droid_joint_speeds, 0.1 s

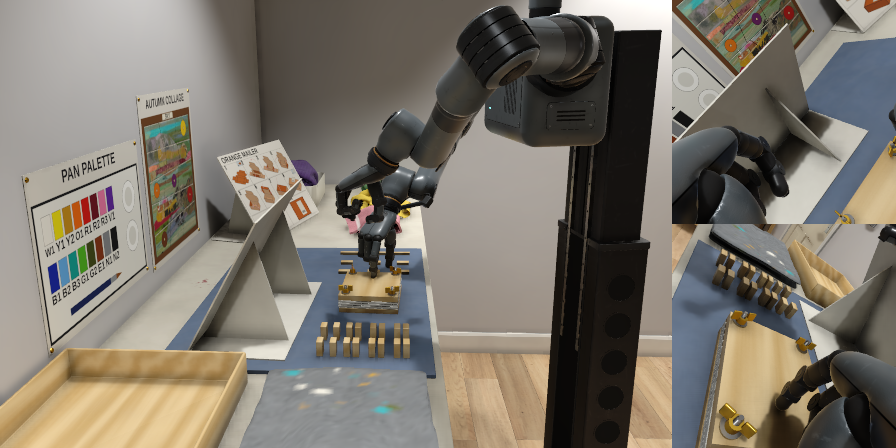R joints 5 59 -61 122 15 -33 24, 374 -109 63, 3 3 -100, 65 76 5, 47, tips 16 2 123, 27 88 126, 6 44 75, -13 41 67. L joints 77 67 -109 135 19 -47 84, 440 53 217, 0 1 -100, -84 54 1, 15, tips 17 -24 108, 26 -68 109, 6 -44 75, -13 -40 67. Torso joints 796. Base. Camera 595 1338 557, -8 -96 -26, -100 9 -2

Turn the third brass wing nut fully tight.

[-0.02, -0.01, 0.00, -0.01, -0.03, 0.00, 0.00, 0.51, 0.000, 0.000, 0.000, 0.000, 0.010, -0.004, 0.000, 0.000, 0.000, 0.000, 0.000, 0.000, -0.17, -0.58, 0.24, -0.32, 0.18, -0.99, 1.02, 0.85, 0.000, 0.000, 0.000, 0.000, 0.000, 0.000, 0.000, 0.000, 0.000, 0.000, 0.000, 0.000, 0.007, 0.000, 0.000, 0.00]
